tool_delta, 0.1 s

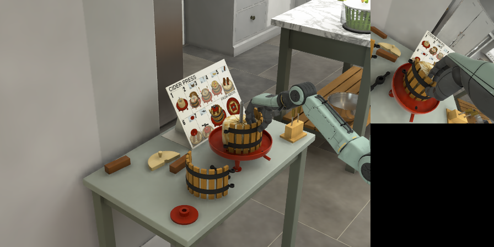R 248 898 1565, -17 96 21, -59 -27 76, 25, tips 19 34 148, 30 77 150, 9 78 149, -13 49 78. Base. Camera 1072, -1 49 87, 100 2 0

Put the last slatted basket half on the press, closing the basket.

R502504486500500499502t500499500i500502500m500502500r500500502 B500500500
